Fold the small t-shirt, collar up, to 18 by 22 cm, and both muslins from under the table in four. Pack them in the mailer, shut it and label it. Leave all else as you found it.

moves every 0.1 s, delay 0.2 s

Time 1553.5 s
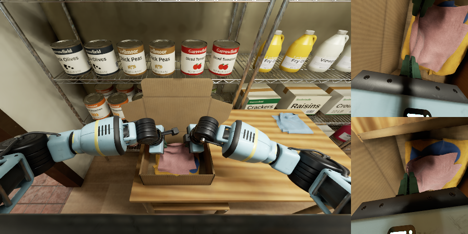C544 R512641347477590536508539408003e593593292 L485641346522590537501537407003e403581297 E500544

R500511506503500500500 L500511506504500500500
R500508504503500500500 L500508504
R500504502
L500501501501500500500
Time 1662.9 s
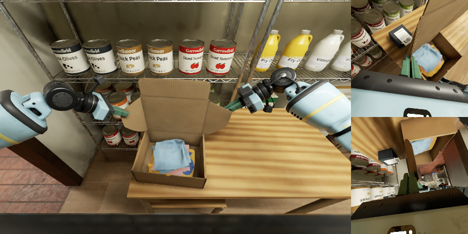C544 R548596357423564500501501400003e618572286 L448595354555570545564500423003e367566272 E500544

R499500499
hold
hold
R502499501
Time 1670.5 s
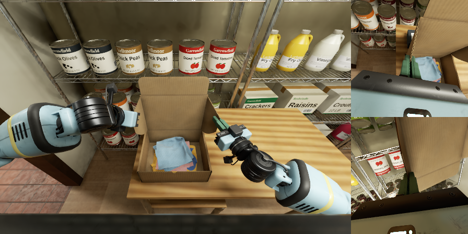C544 R537596349468500595405501468002e619601258 L458595348512571570599500483003e382573287 E500544

R490501499500515500500 L508500500500488500500
R490501499500516500500 L508500500500488500500
R490501500500515501500 L507500500500489500500
R491501501499514501500 L507500501500490500500e518500512
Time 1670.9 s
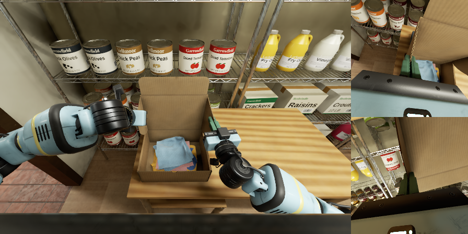C544 R533596348492500600400501492002e603613262 L462595348499571571600500502003e391575293 E500544

R492501501499512500500 L506500501500490500500
R493501501499511500500 L506500501500491500500
R494501501500509500500 L505500501500493500500
R495501501499507500500 L504500501500495500500
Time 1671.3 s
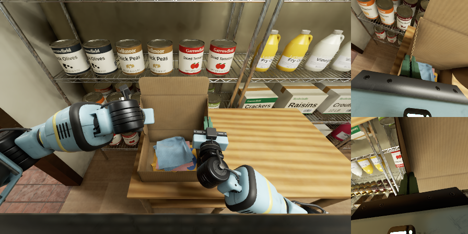C544 R529596348513500599401500513002e588619265 L464595348488571570599500517003e399576298 E500544

R497501501499505501500 L502500500500496500500
R498501501499503501500 L501500500
L501500500500499500500
hold
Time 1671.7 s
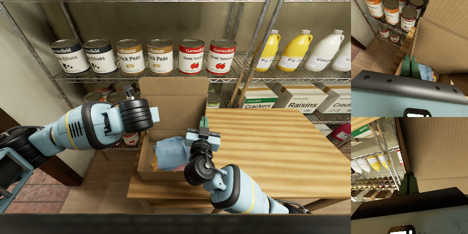C544 R527596348523499597403500523002e581620266 L466595348483571569597500524003e402576299 E500544

R500501500499500500500
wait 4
L501499501
hold
hold
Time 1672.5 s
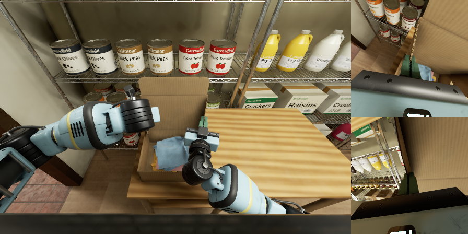C544 R527596348523499597403500523002e581620266 L466595348483570569597500525003e402576299 E500544

hold
L500500500
hold
R500501500499500500512
Re502498503
hold
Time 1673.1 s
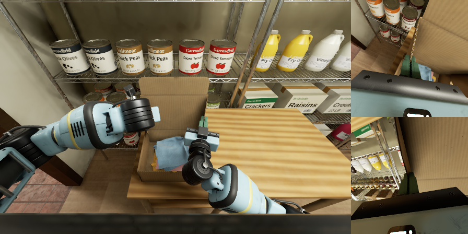C544 R527596348524500597403500524009e581620266 L466595348483571569597500525003e402576299 E500544

hold
R500500500500500500515
hold
hold
